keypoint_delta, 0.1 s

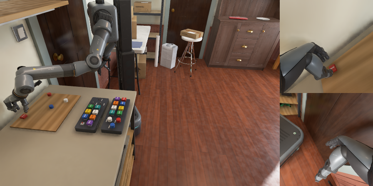R -395 900 1676, 23 97 8, -90 25 -35, 96, tips 17 -13 122, 29 106 123, 6 107 125, -18 107 121. L -650 603 686, -8 100 1, 98 8 -18, 37, tips 17 -19 123, 26 -73 125, 6 -74 124, -13 -40 66. Base. Camera 1468, 0 58 82, 100 -1 0

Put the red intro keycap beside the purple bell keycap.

R500500500 L497508500502500498494499504t500500500i500500500m500500500r500500500 B500500500
